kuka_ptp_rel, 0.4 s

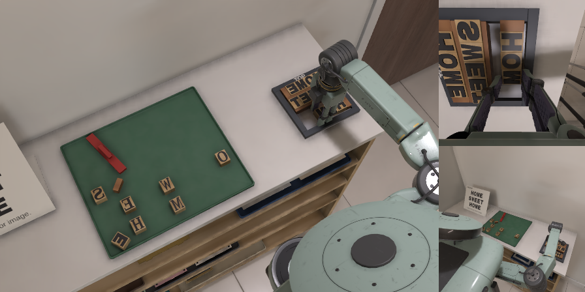R joints 102 109 -84 99 -71 93 97, 544 -384 37, 0 0 -100, -99 16 0, 38. Torso joints 568. Base. Camera 147 267 1226, 36 -27 -89, -61 -79 -1

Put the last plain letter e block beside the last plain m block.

PTP_REL {A1 -0.04, A2 0.59, A3 0.61, A4 -0.55, A5 0.68, A6 0.65, A7 -0.24}
GRIP(49.8)
